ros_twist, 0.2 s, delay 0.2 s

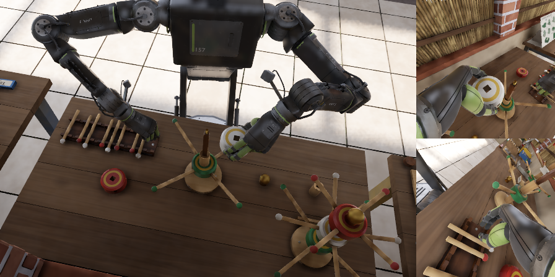R 273 -233 70, 0 -5 -100, 17 99 -5, 14, tips 15 32 124, 24 61 125, 6 61 125, -10 40 66, -21 39 60. L 441 67 335, -26 -44 -86, -88 48 2, 80, tips 15 -2 125, 24 -97 125, 6 -97 125, -10 -42 56, -22 -41 52. Base. Camera 893 -44 1073, -52 3 -85, -2 100 5

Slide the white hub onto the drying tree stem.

right_twist: {linear: {x: 0.000, y: 0.000, z: 0.000}, angular: {x: 0.00, y: 0.00, z: 0.00}}
right_gripper: {position: 0.014}
right_thumb: {thumb_x: 0.000, thumb_y: 0.000, thumb_z: 0.000}
right_index: {index_x: 0.000, index_y: 0.000, index_z: 0.000}
right_middle: {middle_x: 0.000, middle_y: 0.000, middle_z: 0.000}
right_ring: {ring_x: 0.000, ring_y: 0.000, ring_z: 0.000}
right_little: {little_x: 0.000, little_y: 0.000, little_z: 0.000}
left_twist: {linear: {x: -0.003, y: -0.010, z: 0.005}, angular: {x: 0.00, y: 0.00, z: 0.00}}
left_gripper: {position: 0.066}
left_thumb: {thumb_x: 0.000, thumb_y: 0.000, thumb_z: 0.000}
left_index: {index_x: 0.000, index_y: 0.000, index_z: 0.000}
left_middle: {middle_x: 0.000, middle_y: 0.000, middle_z: 0.000}
left_ring: {ring_x: 0.000, ring_y: 0.000, ring_z: 0.000}
left_little: {little_x: 0.000, little_y: 0.000, little_z: 0.000}
cmd_vel: {linear: {x: 0.000, y: 0.000}, angular: {z: 0.00}}
